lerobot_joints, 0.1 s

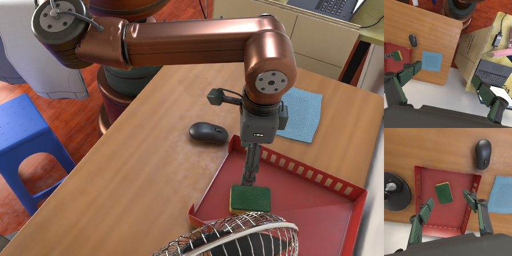R joints 51 58 -38 81 71 -96 2, 654 -461 160, 1 -1 -100, -39 92 -1, 88. L joints 106 40 -57 100 112 -106 89, 510 -8 490, 0 0 -100, 0 100 0, 138. Torso joints 392. Camera 733 -854 775, -29 53 -80, 88 48 0
{"right_j1.pos": 51.2, "right_j2.pos": 58.5, "right_j3.pos": -38.1, "right_j4.pos": 81.0, "right_j5.pos": 70.9, "right_j6.pos": -95.9, "right_j7.pos": 2.1, "right_grip.pos": 64, "left_j1.pos": 106.5, "left_j2.pos": 39.7, "left_j3.pos": -57.3, "left_j4.pos": 100.2, "left_j5.pos": 112.3, "left_j6.pos": -106.4, "left_j7.pos": 89.1, "left_grip.pos": 100, "t1.pos": 392.1}

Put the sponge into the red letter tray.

{"right_j1.pos": 49.7, "right_j2.pos": 60.9, "right_j3.pos": -36.2, "right_j4.pos": 86.9, "right_j5.pos": 73.0, "right_j6.pos": -98.4, "right_j7.pos": 5.2, "right_grip.pos": 64, "left_j1.pos": 106.5, "left_j2.pos": 39.7, "left_j3.pos": -57.3, "left_j4.pos": 100.2, "left_j5.pos": 112.2, "left_j6.pos": -106.4, "left_j7.pos": 89.1, "left_grip.pos": 100, "t1.pos": 392.0}
